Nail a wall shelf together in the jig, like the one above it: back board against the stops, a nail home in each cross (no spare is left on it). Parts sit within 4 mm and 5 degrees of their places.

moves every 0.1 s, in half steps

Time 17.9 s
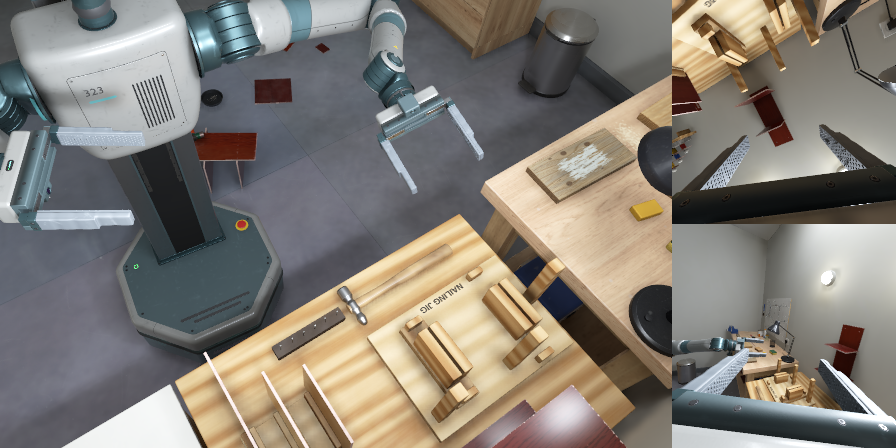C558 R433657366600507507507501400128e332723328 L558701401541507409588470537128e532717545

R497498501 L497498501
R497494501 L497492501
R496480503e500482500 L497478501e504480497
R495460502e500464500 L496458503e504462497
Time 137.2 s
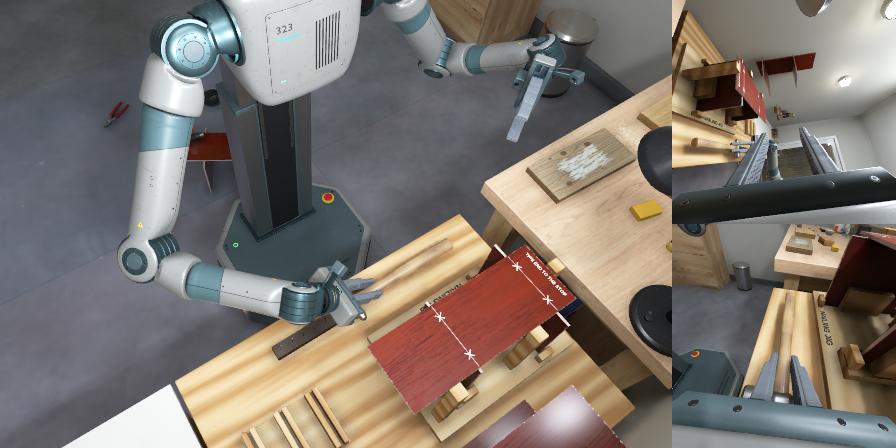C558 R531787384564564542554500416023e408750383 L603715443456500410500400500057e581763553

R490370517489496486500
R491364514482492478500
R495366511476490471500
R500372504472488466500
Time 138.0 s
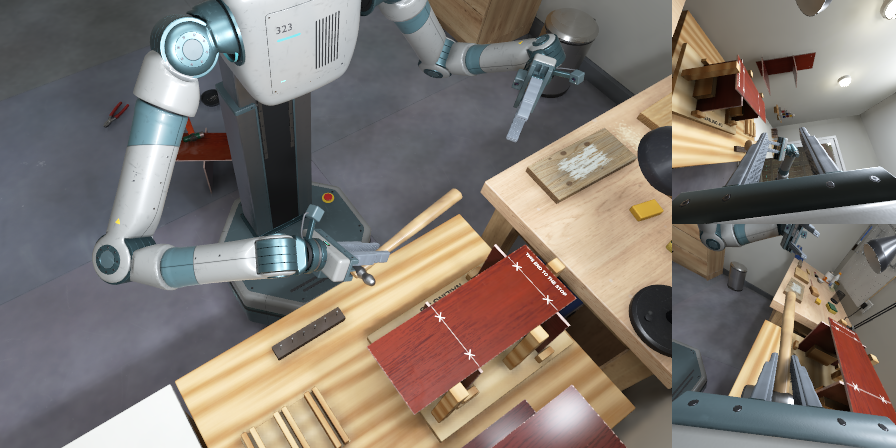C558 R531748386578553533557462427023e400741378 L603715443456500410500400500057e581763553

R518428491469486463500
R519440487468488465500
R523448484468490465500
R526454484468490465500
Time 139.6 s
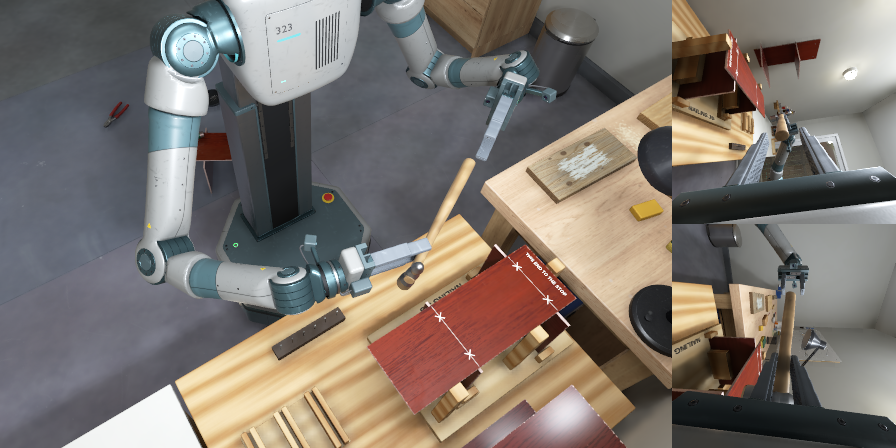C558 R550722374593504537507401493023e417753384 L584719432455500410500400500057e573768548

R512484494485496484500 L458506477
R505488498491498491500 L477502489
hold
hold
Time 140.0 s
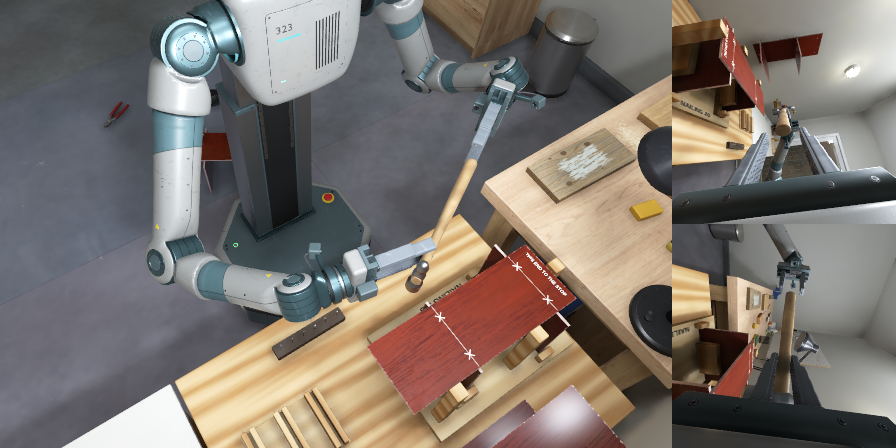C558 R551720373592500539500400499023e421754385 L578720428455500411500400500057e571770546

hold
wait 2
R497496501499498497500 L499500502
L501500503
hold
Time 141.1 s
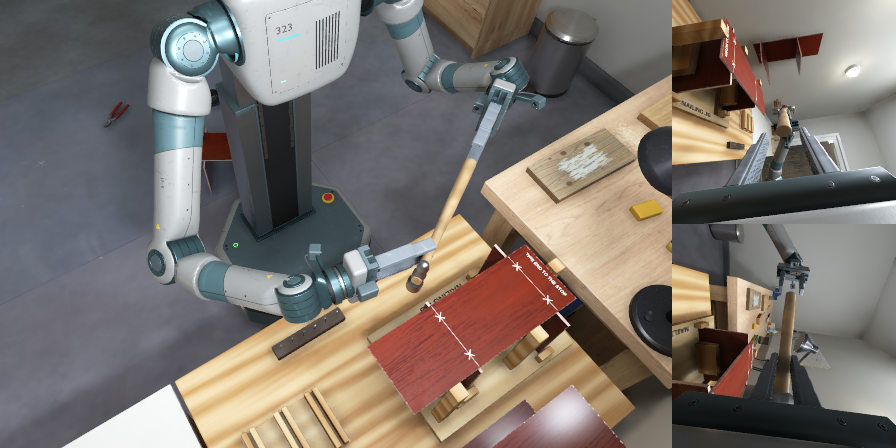C558 R551720373592500540500400500023e421754385 L579720428455500411500400500057e571770546

L485500475503500504500
L473500449502500505500
L461500428502500505500
L454498411
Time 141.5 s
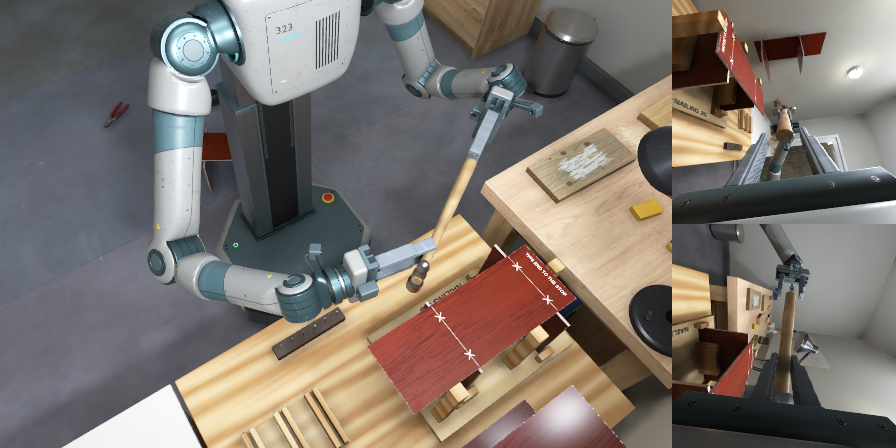C558 R551720373592500540500400500023e421754385 L575721421455500411503400499057e571771540

L451498403
L450500405
L454500411
L460500425e483512421
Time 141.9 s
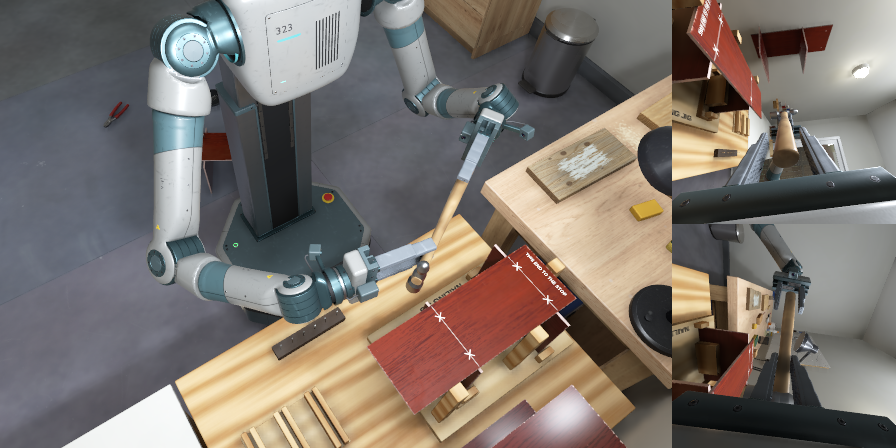C558 R551720373592500540500400500023e421754385 L567721405455500411503400498057e570774526

L469498441
L476498457
L482498469
L489500481
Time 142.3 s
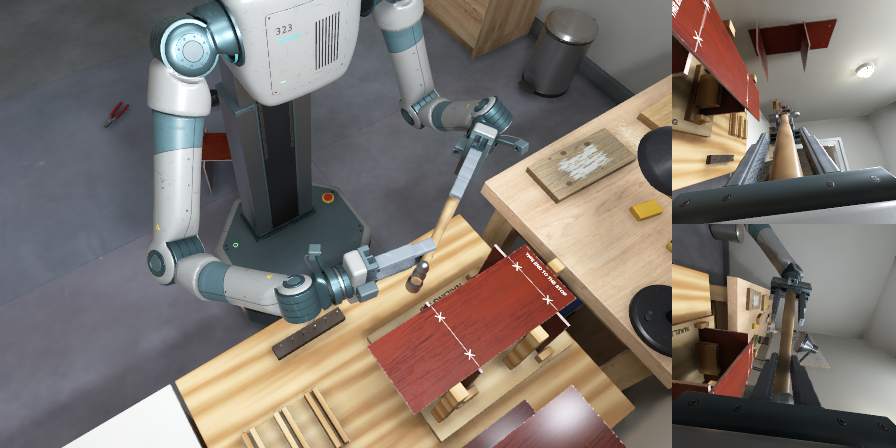C558 R551720373592500540500400499023e421754385 L563721396455500411503400498057e567775517

hold
hold
L499496502500500500460
L499496502500500500460
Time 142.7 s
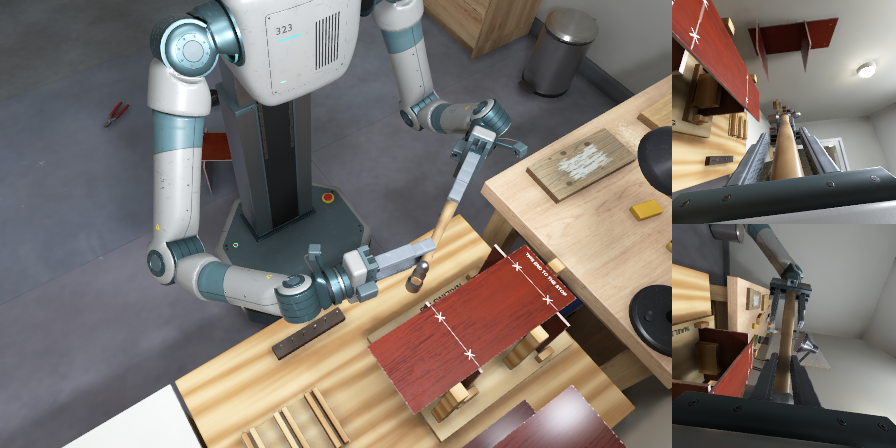C558 R551720373592500540500400500023e421754385 L562721395455500411503400498048e567775516

L499498502500500500460
L499498502500500500490
L499498502500500500490
L499498502500500500490
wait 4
R498496504500500500521
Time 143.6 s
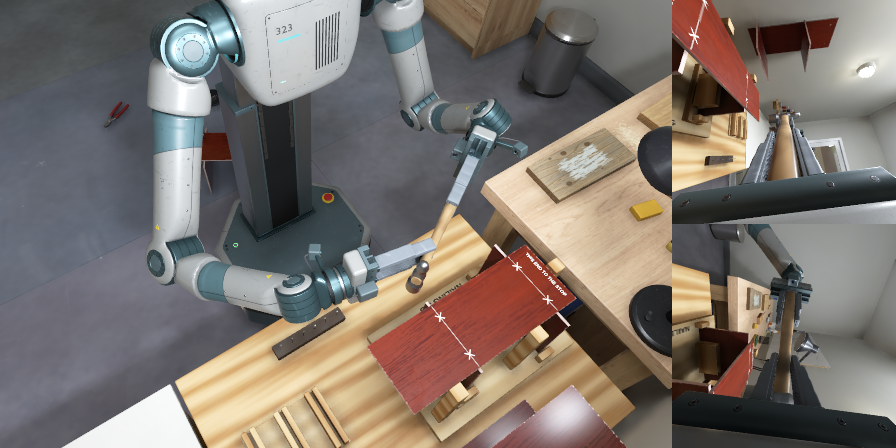C558 R551720373592500539500400500023e421754384 L562721395455500411503400498032e567775515

hold
hold
hold
hold
hold
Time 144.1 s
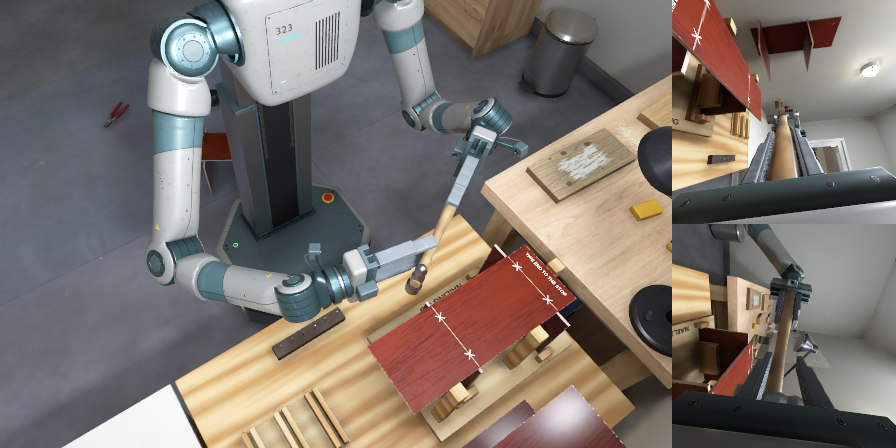C558 R551720373592500539500400500044e421754384 L562721395455502411502400496032e568775515

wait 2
R493498501
R480498495
R457500484503500499500
R427502472504500500500
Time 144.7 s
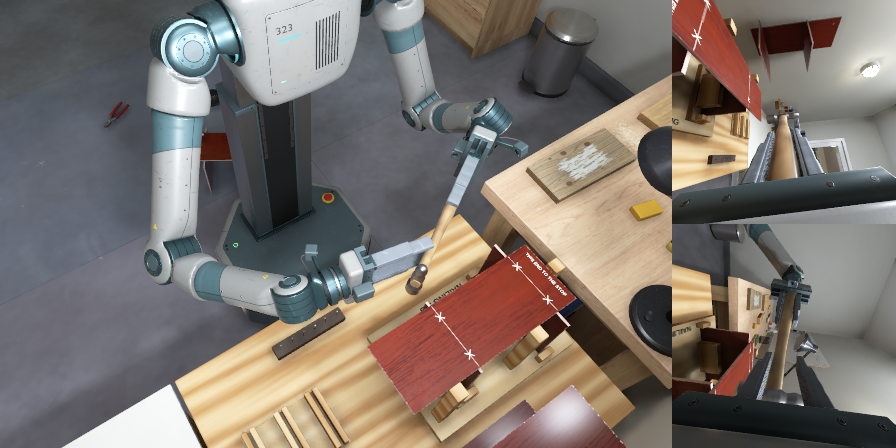C558 R549720372592500539500400500044e419754385 L562721395455502411502400496032e568775515

R415508470515504501500
R422518478530506503500
R443524490542508505500
R461528497548510506500
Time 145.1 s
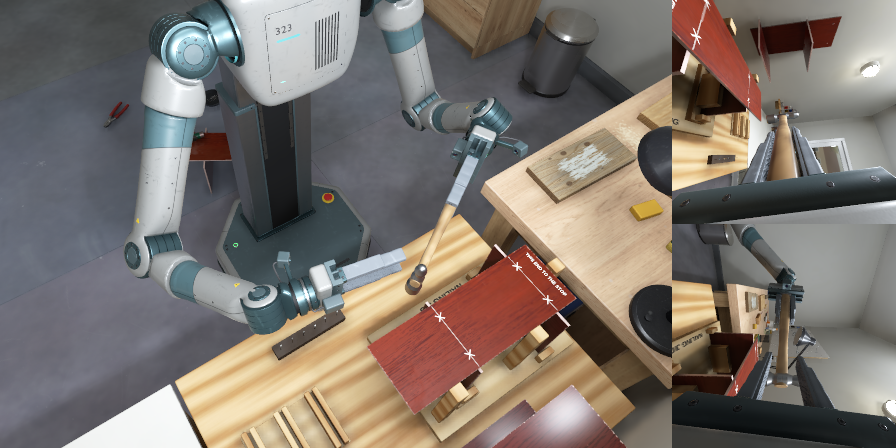C558 R536723367593496536501401485044e408755389 L562721395455502411502400496032e568775515

R474530503548510506500
R479532503548510507500
R478530505548510507500
R478530505548510507500
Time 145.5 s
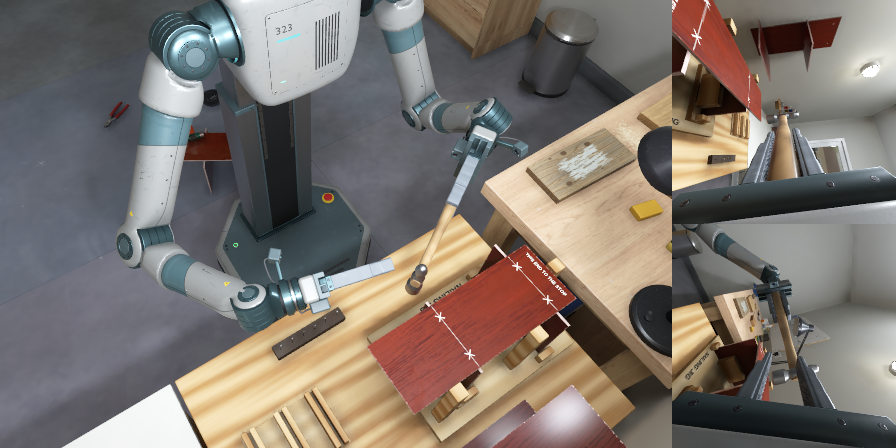C558 R532728367595491530503408462044e401758396 L562721395455502411502400496032e568775515

R478530505550510506500
R479532503550512506500
R479532503550512506500
R478532505548512506500
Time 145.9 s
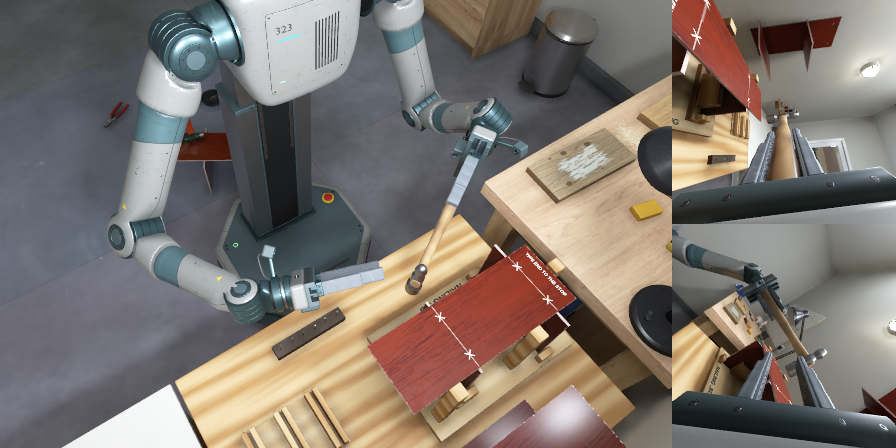C558 R528734367597487519503425434044e395760403 L562721395455502411502400496032e568775515

R478532505548510506500
R477534502548510506500
R477534502548510507500
R479534503548510507500
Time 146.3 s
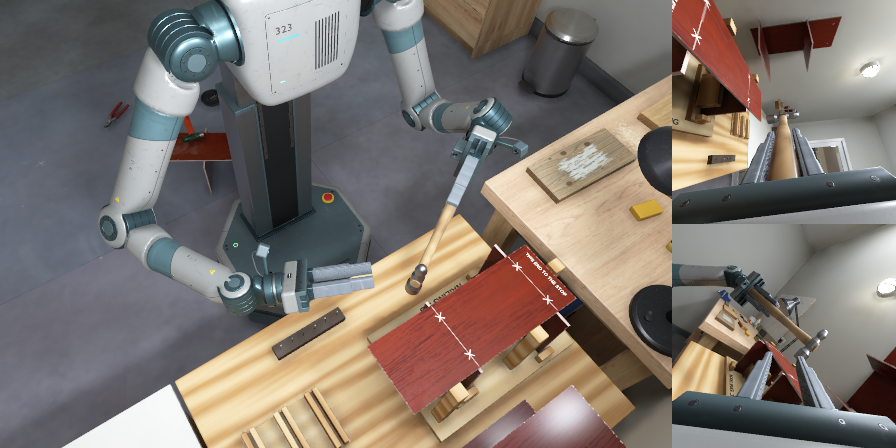C558 R524740368599487509501447415044e388760410 L562721395455502411502400496032e568775515

R482528505539508506500
R489516504525506503500
hold
hold
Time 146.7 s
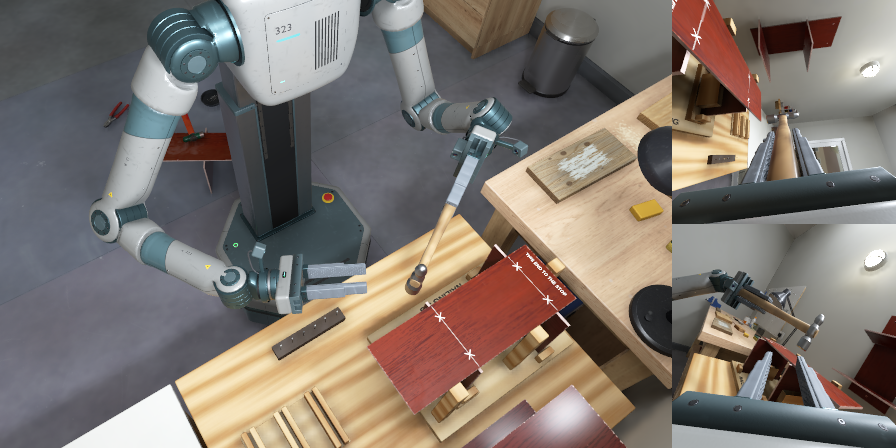C558 R522743368599488503498463407044e384759412 L562721395455502411502400496032e568775515

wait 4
R500498504
hold
hold
R494510504517504502500
R485522504531506504500
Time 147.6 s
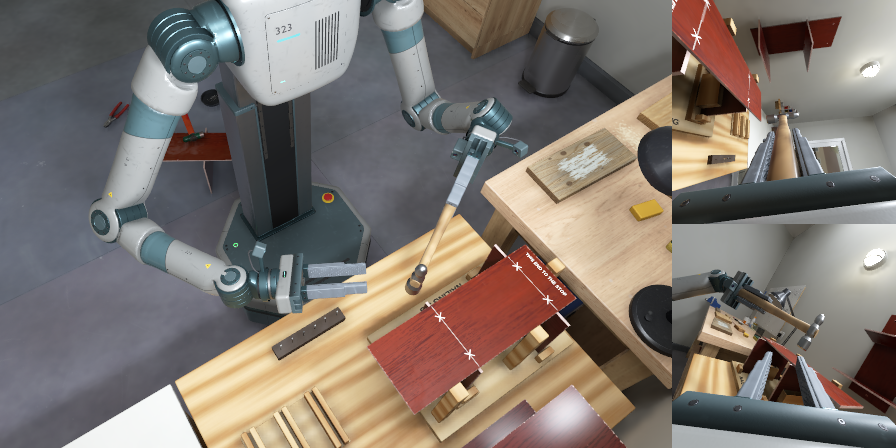C558 R522744368599488502498465406044e384759413 L562721395455502411502400496032e568775515

R478532505544510506500
R476534504548510507500
R476536504550510506500
R478536505550510506500
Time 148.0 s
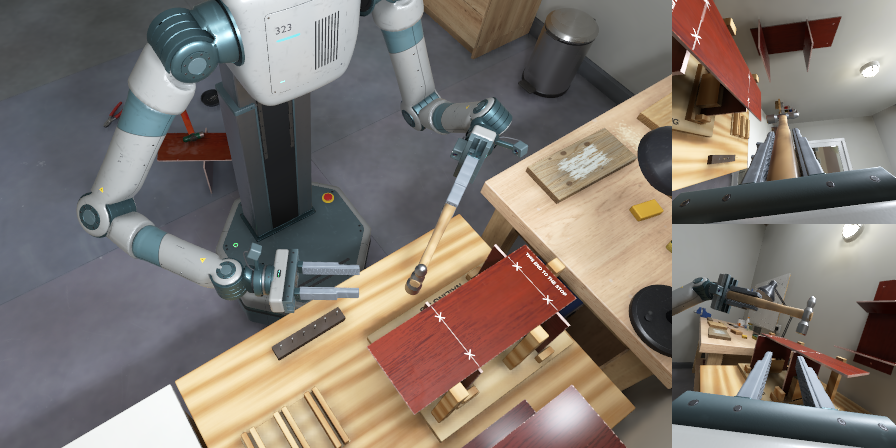C558 R518750368600492494494491401044e377756414 L562721395455502411502400496032e568775515

R478536505550512506500
R478536505548512507500
R476538504548512507500
R475542506547514509500
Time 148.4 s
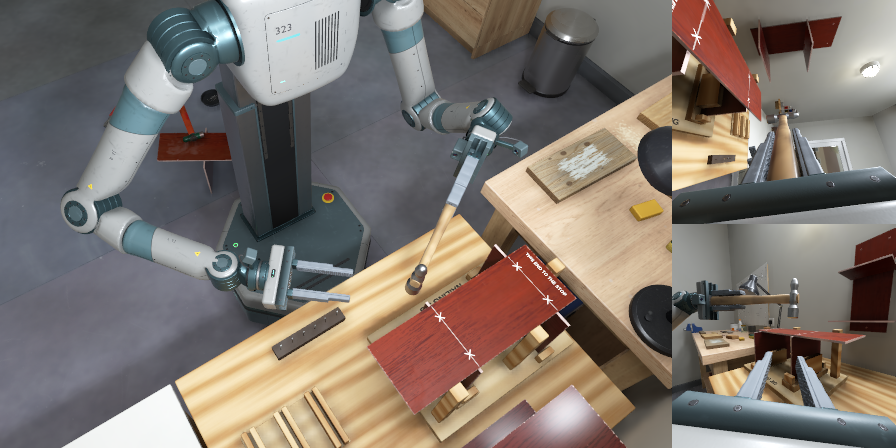C558 R515755369599498487488516402044e371751414 L562721395455502411502400496032e568775515

R475544510544520510500
R475544510539526512497
R474548512529534514500
R473546514518540518497
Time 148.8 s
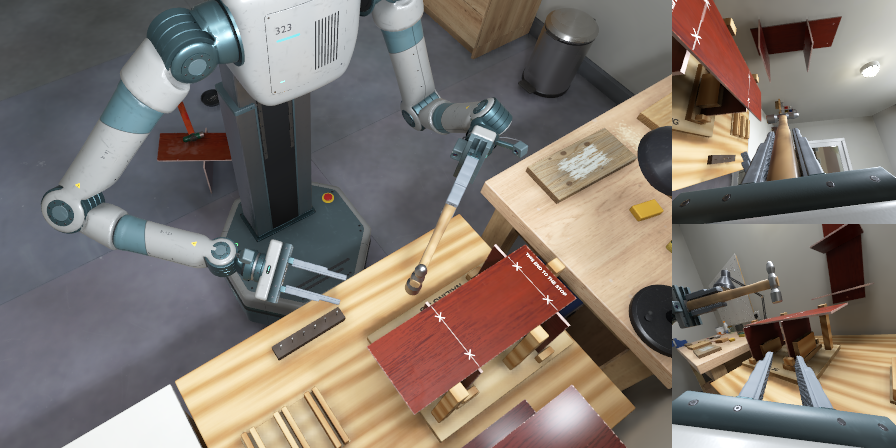C558 R511764370596509473472540413041e365744410 L562721395455502411502400496032e568775515

R476544517504542520500
R479536516493542523497
R481530515484542523500
R484524515479540525497
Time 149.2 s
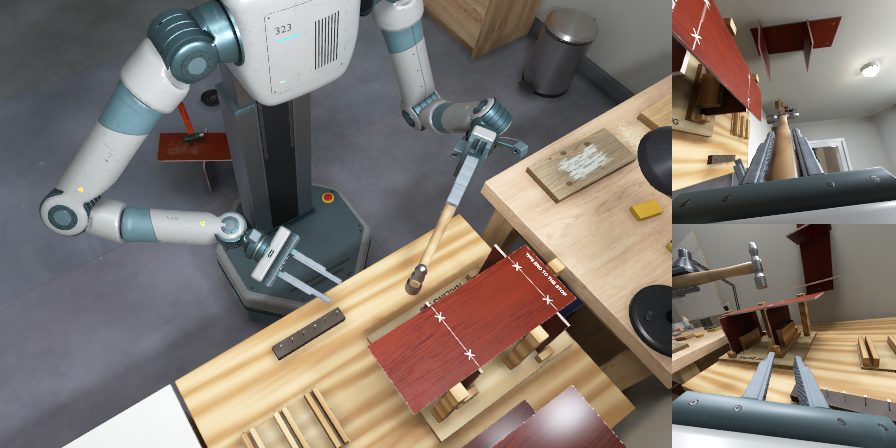C558 R507771372585520451447535422035e366744409 L562721395455502411502400496032e568775515

R486522515475538524500
R487518514474538523497
R488518516474538523500
R489520514474538521497
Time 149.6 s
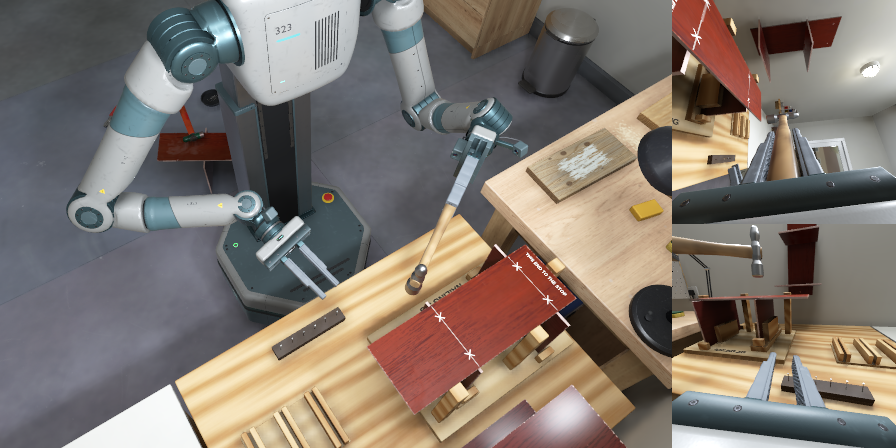C558 R505774374571522433430518431029e374755418 L562721395455502411502400496032e568775515

R493540510478532518500
R498558499481526515497
R501562494489516510500
R503552493496508505497
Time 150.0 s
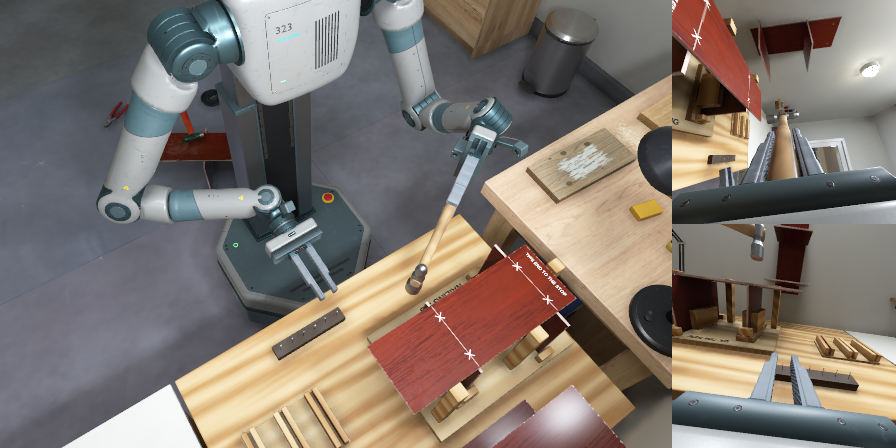C558 R504781375556519419417502444023e383765430 L562721395455502411502400496032e568775515

R503532495
hold
R500502500500500500500
hold
hold
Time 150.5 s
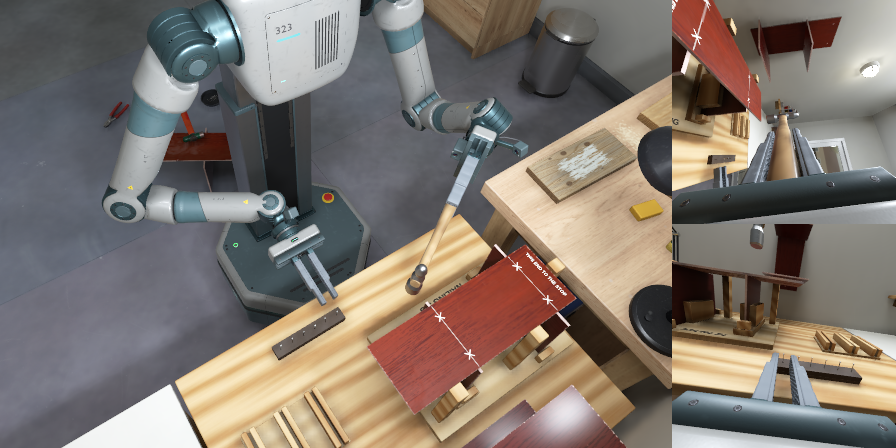C558 R505787374554519418416500445020e384766431 L562721395455502411502400496032e568775515

R503502495499500502497
R509506486
R516512477497500501500
R521512470497500501500
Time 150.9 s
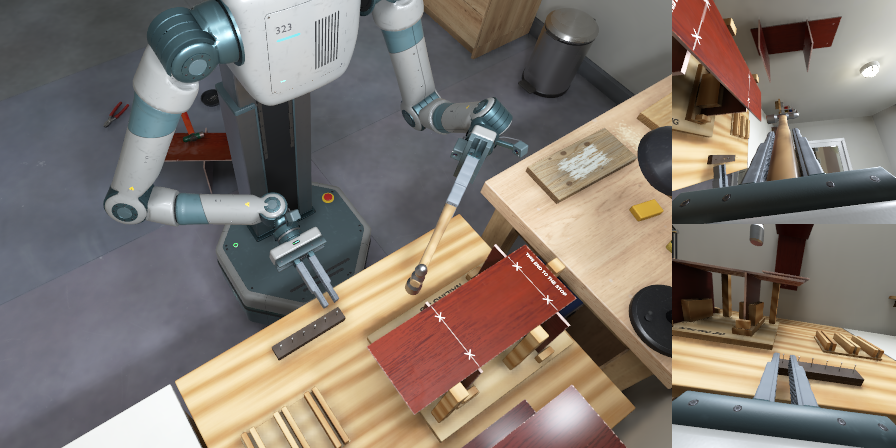C558 R505788372553519418416499445017e385766430 L562721395455502411502400496032e568775515

R519510469
R517504473
R510502485
hold
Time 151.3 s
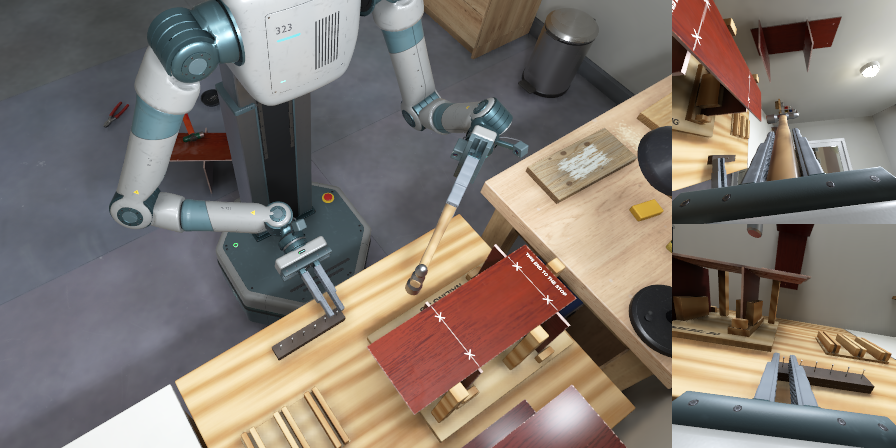C558 R509790367553518417416499446017e389767427 L562721395455502411502400496032e568775515

hold
R499498502499500502497
hold
hold
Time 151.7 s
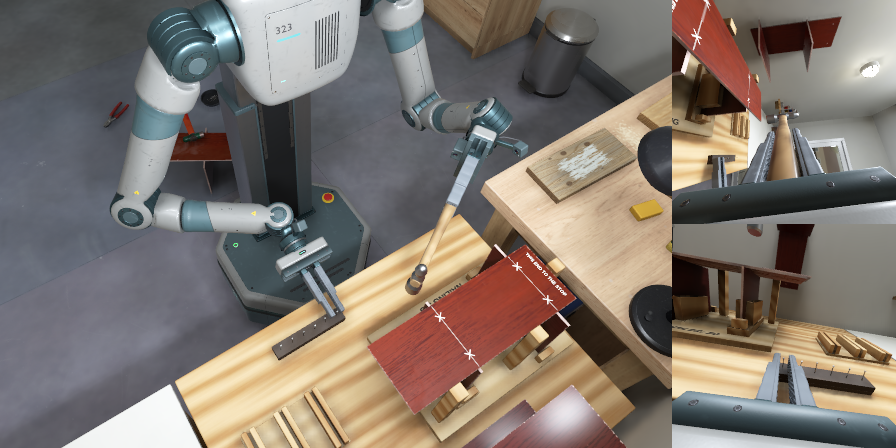C558 R509790367553519417416498446014e389767427 L562721395455502411502400496032e568775515

R499498502500500500497
hold
R499498502500500500497
hold
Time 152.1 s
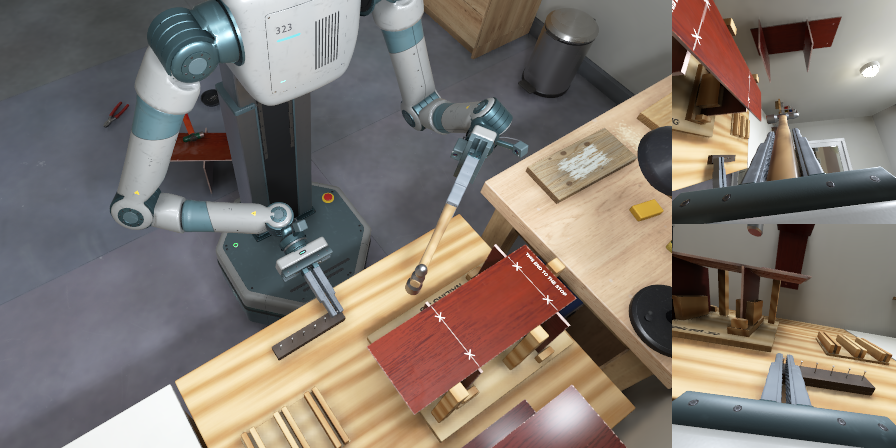C558 R509790367553519417416498446007e389767427 L562721395455502411502400496032e568775515

R499498502500500500497
hold
hold
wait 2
R499488502 L504486500492498503500
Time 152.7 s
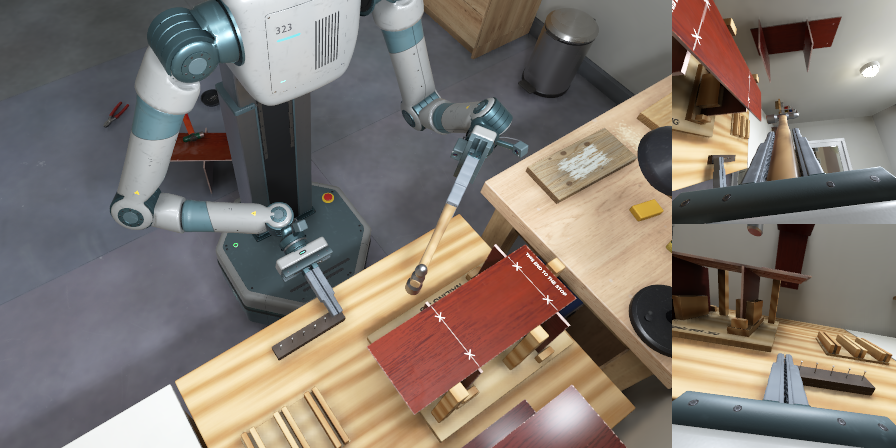C558 R509790367553519417416498446002e389767427 L562721395455502411502400496032e568775515

R499476502 L513476495487496505500
R499460502 L528454489480494508500
R499444502 L540436481472492511500
R504422502 L551422478467490513500e480504455
